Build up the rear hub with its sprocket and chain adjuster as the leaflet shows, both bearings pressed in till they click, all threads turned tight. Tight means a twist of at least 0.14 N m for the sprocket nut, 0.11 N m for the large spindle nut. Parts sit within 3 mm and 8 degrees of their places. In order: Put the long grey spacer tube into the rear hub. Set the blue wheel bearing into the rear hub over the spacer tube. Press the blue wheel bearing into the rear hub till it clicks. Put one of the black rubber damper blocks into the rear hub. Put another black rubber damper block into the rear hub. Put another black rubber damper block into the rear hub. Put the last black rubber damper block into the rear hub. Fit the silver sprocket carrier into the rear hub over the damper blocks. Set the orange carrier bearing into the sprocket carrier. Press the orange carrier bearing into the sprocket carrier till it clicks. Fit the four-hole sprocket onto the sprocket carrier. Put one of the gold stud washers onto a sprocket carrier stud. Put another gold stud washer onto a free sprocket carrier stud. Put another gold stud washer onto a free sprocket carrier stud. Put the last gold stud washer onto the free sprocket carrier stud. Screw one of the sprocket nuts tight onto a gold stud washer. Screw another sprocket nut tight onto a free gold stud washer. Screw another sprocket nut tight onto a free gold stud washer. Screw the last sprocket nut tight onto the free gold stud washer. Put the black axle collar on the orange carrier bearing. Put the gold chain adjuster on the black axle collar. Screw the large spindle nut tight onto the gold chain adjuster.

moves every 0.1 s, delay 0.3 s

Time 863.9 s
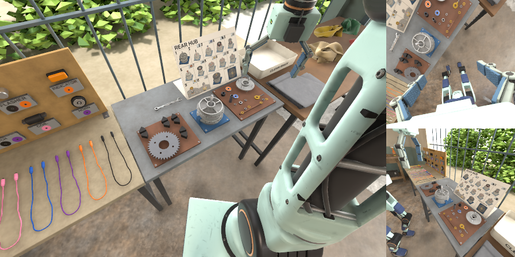C555 R563582366501600500599499489138e540498282

hold
B501499502
B503495508
B506490517
B510484526
B514480534
B517476540
B519473547
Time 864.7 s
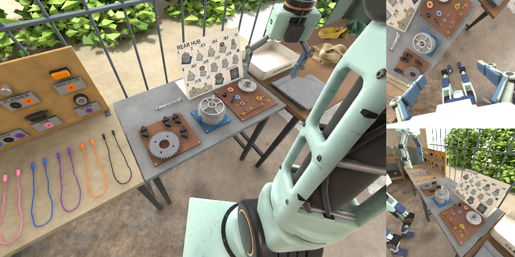C555 R563582366501600500599499489138e540498282

B521470552
B523467556
B524466559
B525465561
B525465562
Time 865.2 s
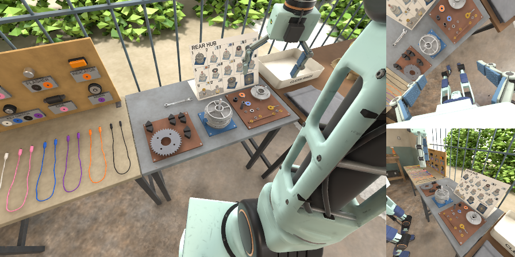C555 R563582366501600500599499489138e539498281

B525464561
B524466559
B523468555
B521470552
B518473546
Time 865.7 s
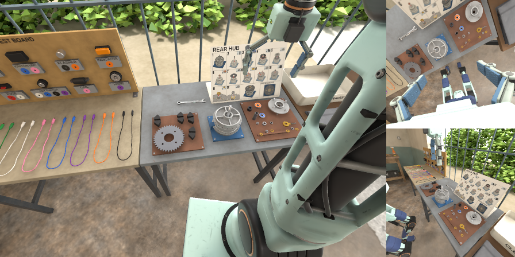C555 R563582366501600500599499489138e540498282

B516476541
B513481533
B510485525
B507490518
B503495509
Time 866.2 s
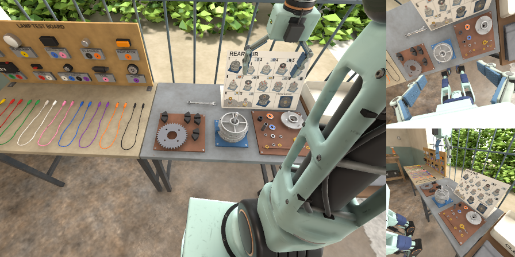C555 R563583366501600500599499489138e540498282

hold
hold
hold
hold
R506509501500500500460
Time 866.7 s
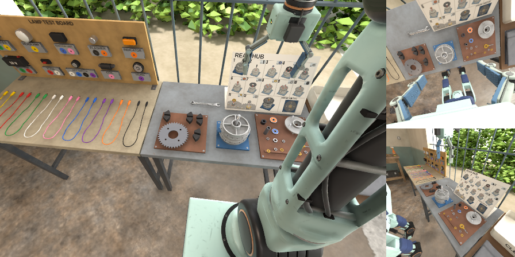C555 R563582366501600500599499489138e540498282

R513519502500500500460
R520534503500500500460
R524546503500500501460
R526553504500500501460
R527557504500500500460
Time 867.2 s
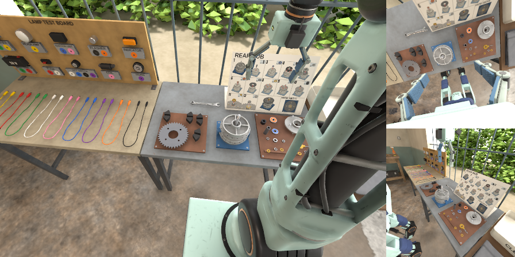C555 R568591367500600500599499489115e541499285

R527558504501500499460
R526558503501500499462
R525558503
R523559504
R520555503
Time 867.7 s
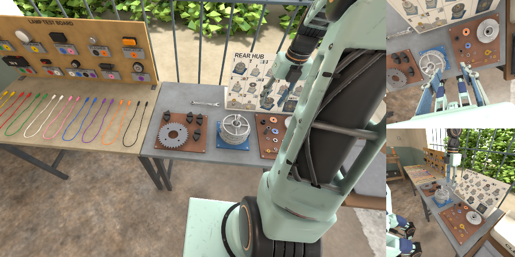C555 R583621368500600499599500489043e546506302

R517549502
R511536502501500500500
R506524502
R502511501
hold
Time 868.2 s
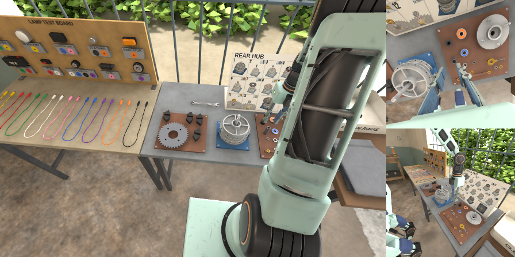C555 R592649369500600499599500489034e555518317

R499500499
hold
hold
hold
hold
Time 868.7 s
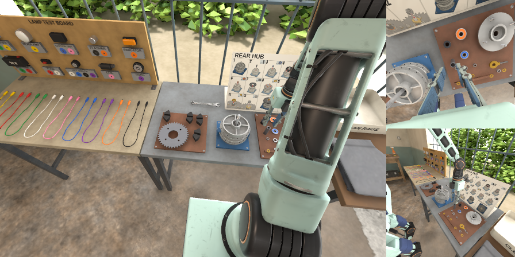C555 R593652369500600500599500489034e556520319

R504508500
R508515500
R506518500
R502514500
R500508500
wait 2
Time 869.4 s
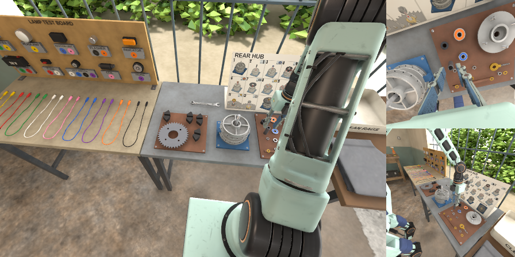C555 R595658369500600500599500489034e559523322

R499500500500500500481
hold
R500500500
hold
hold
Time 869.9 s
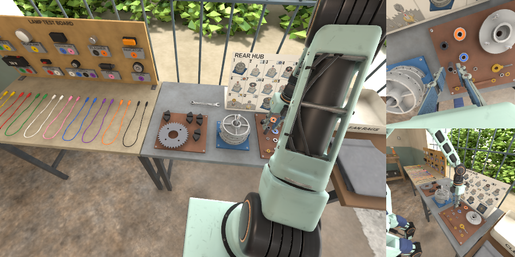C555 R595659370500600500599500489026e559524322

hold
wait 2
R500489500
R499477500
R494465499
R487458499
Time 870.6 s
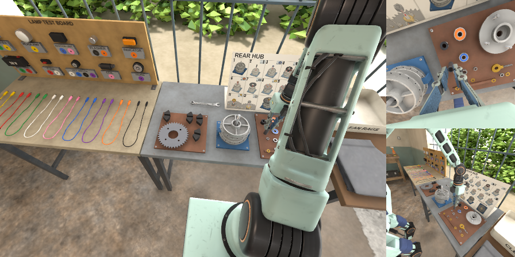C555 R595657369500600500599500489018e558523321

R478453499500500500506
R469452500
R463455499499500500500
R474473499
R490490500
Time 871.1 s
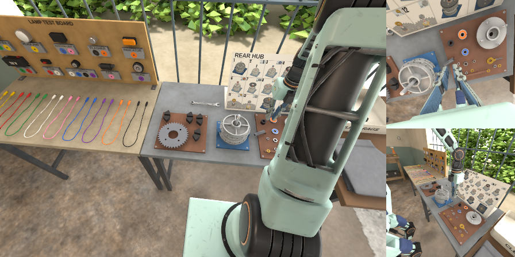C555 R588637369500600501599500489015e552513312

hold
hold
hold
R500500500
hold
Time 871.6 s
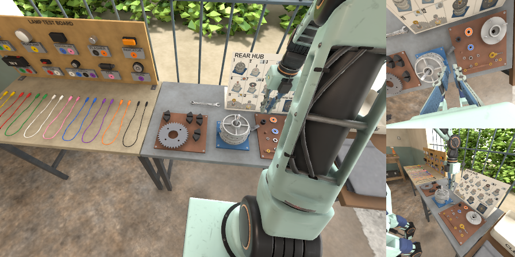C555 R579627369500600500599500489015e546507304

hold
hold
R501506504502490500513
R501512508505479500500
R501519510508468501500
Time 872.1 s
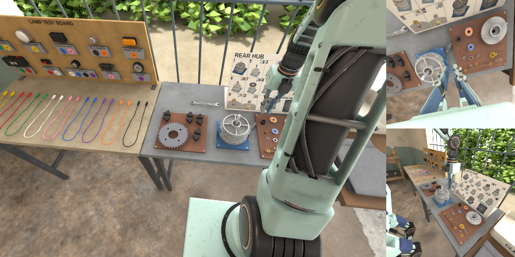C555 R579627369500600500599500489015e546507304

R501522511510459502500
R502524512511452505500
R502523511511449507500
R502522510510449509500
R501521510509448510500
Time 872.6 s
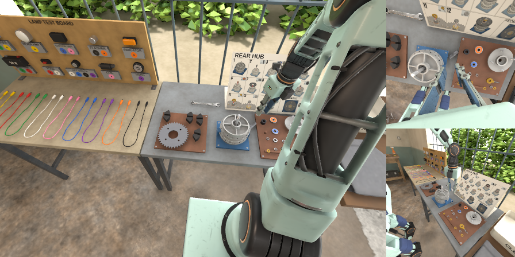C555 R580637375492599512586501551028e557510306

R500521510506448511500
R501521509504449512500
R501523508501448513500
R502525508499449512500
R501526509497453511500
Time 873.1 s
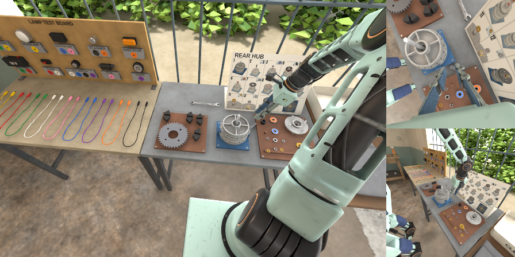C555 R580649380463593502507501600028e582528314

R502526508496459509500
R502524505497473505500
R500519502499487502500
R500510501500495500500
hold
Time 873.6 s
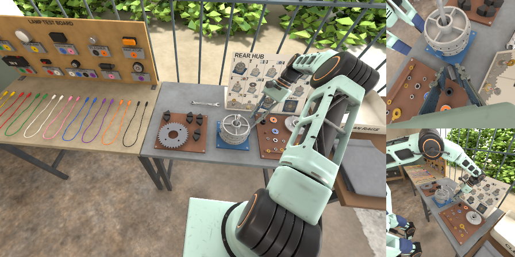C555 R581662383458584466437500578028e587559330

R500500501501500500500
hold
hold
hold
hold
